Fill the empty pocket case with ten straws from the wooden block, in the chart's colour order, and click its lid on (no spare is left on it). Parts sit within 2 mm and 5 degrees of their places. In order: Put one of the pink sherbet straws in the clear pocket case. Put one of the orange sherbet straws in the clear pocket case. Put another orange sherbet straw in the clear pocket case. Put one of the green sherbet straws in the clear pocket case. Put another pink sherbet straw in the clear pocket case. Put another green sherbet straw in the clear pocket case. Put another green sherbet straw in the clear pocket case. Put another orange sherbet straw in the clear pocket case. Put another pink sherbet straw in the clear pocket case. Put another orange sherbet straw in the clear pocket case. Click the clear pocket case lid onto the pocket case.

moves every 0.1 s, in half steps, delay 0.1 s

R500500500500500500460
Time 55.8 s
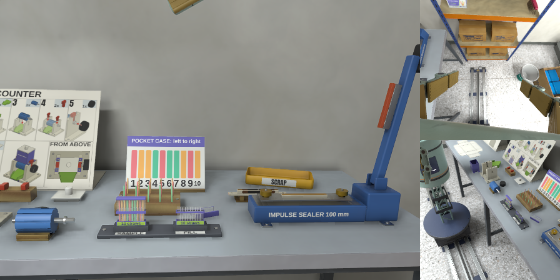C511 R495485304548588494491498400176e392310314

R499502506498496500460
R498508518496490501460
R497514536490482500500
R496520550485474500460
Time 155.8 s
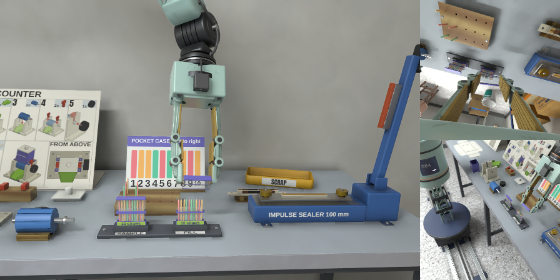C511 R494551434503588453598506518058e434390420

R490504483457506489500
R489510485460506488500
R492518490464506489500
R496522493468504490500
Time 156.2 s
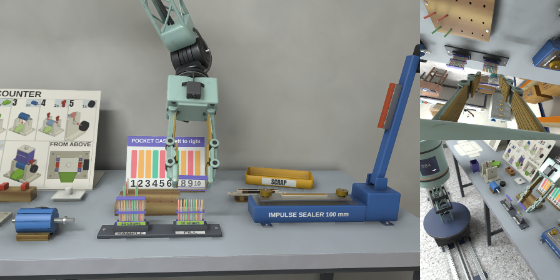C511 R492552431506571430599503511058e432406431

R499520496477502494500
R499516498484502496500
hold
R500504500
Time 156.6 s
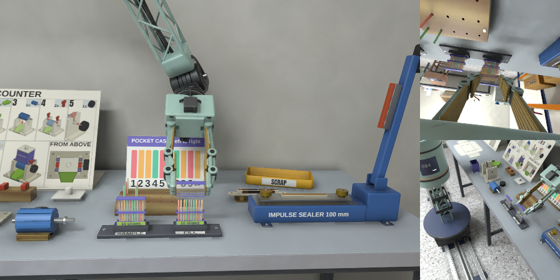C511 R492556430506558419600500508058e432421438

hold
hold
R500512498
R500524498
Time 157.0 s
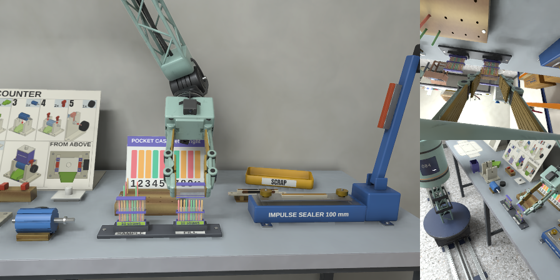C511 R492556430507558419600500508058e432422438

R500528498498498500500
R500522500
R500516500
R500514500
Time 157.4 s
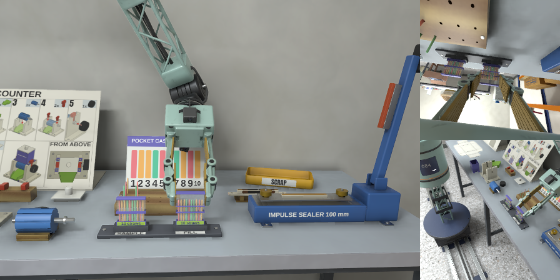C511 R492561430507557418600500509058e432427439

hold
hold
hold
hold
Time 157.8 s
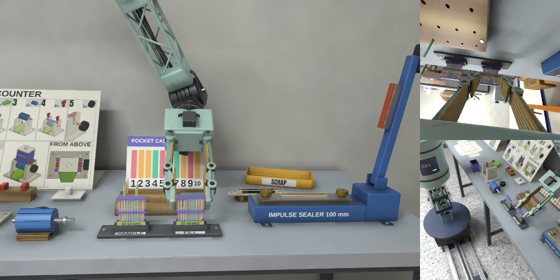C511 R492563430507557418600500509058e432428439

hold
R500506500
R500512500
R500516498
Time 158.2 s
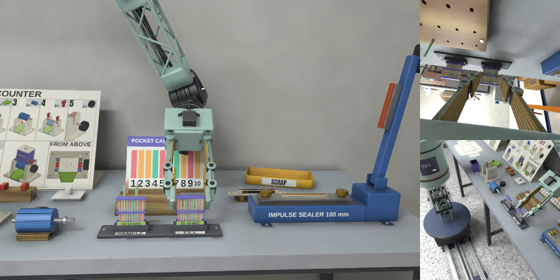C511 R492563430507557418600500509058e432428439

R501516496
hold
R500516494
hold
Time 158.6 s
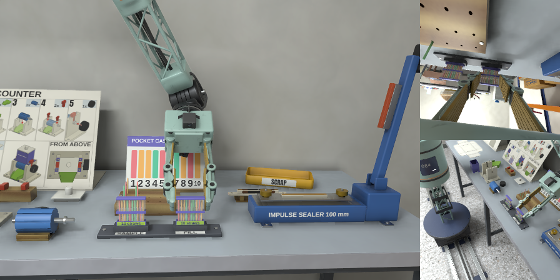C511 R492564430507556417600500509058e432430440

hold
R501516496
hold
R501512496
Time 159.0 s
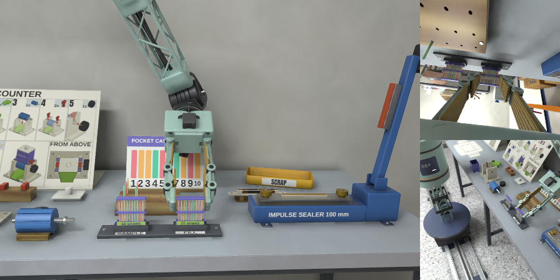C511 R492564430507556417600500509058e432430440

R501506496
R500500498
R500496500
R500494500
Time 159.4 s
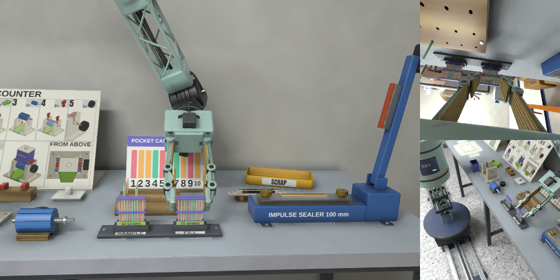C511 R492564430507557418600500509058e432429439

hold
hold
hold
R500504500
